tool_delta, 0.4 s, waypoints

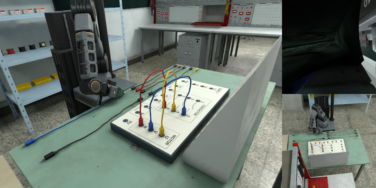R -129 409 819, 57 50 66, -76 0 66, 12. Base. Camera 431, -2 46 89, 100 5 0

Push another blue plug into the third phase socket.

R477501493496507497488 B500500500
